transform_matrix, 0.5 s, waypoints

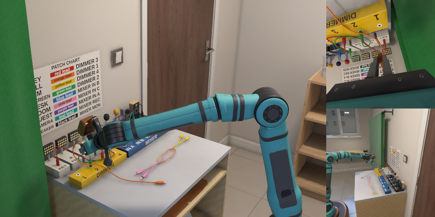R 574 661 161, 77 27 -58, -33 94 0, 12. Camera -710 1126 949, 76 -50 -41, -54 -84 2
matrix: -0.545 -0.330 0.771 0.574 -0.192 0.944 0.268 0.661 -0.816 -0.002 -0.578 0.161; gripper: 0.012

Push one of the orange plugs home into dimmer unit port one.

matrix: -0.519 -0.308 0.798 0.589 -0.169 0.952 0.257 0.682 -0.838 -0.001 -0.546 0.079; gripper: 0.000
